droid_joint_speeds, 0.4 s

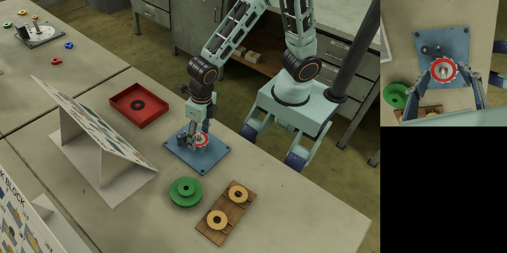R joints 31 18 17 115 -7 47 -111, 436 -120 69, 1 0 -100, -98 -19 -1, 77. Torso joints 300. Base. Camera 933 298 835, -49 -46 -74, -68 73 0

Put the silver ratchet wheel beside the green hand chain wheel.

[0.01, -0.05, 0.01, -0.02, 0.02, 0.07, -0.02, 0.48, 0.000, 0.000, 0.000, 0.000]
